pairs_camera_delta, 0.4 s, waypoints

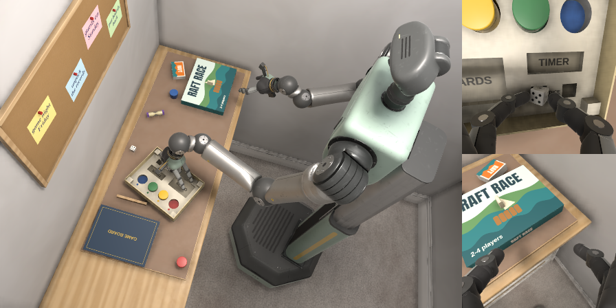R 88 -311 1611, -58 -18 79, 71 -58 40, 90, tips 0 -55 145, 23 101 131, 0 53 147, -23 101 131. L -250 52 1462, -31 38 87, -70 -71 6, 22, tips 0 21 145, 23 -102 129, 0 -19 147, -23 -102 129. Base. Camera 1408, 14 -44 -89

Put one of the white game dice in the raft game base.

R: position x=+0 y=+0 z=+0 rotation rx=+0.5 ry=+0.1 rz=+0.0 grip=+1 thumb thumb_x=+0 thumb_y=+0 thumb_z=+0 index index_x=+0 index_y=+2 index_z=-2 middle middle_x=+0 middle_y=+0 middle_z=+0 ring ring_x=+0 ring_y=+2 ring_z=-2 | L: position x=+1 y=+0 z=+0 rotation rx=-0.3 ry=-0.2 rz=+0.1 grip=-14 thumb thumb_x=+0 thumb_y=-6 thumb_z=-1 index index_x=+0 index_y=+5 index_z=+5 middle middle_x=+0 middle_y=+9 middle_z=-2 ring ring_x=+0 ring_y=+5 ring_z=+4
